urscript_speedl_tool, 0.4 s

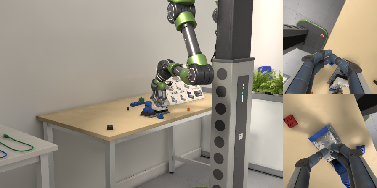R 118 457 2274, 2 100 -4, 32 -5 -95, 5, tips 0 -13 145, 12 11 146, -12 8 146. L 101 428 2064, 0 100 0, -92 0 38, 0, tips 0 7 144, 12 -3 146, -12 -3 146. Base. Camera 1310, 0 17 98, 100 0 0

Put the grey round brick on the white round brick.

speedl(in_tool([0.000, 0.000, 0.000, 0.00, 0.00, 0.00]), a=5) # right
rq_move(199) # right
set_thumb([0.000, -0.037, 0.002]) # right
set_index([0.000, 0.038, 0.001]) # right
set_middle([0.000, 0.049, 0.000]) # right
speedl(in_tool([0.000, 0.001, 0.000, 0.00, 0.00, 0.00]), a=5) # left
rq_move(255) # left
set_thumb([0.000, -0.004, -0.001]) # left
set_index([0.000, 0.003, 0.000]) # left
set_middle([0.000, 0.000, 0.000]) # left
set_base([0.000, 0.000, 0.000])
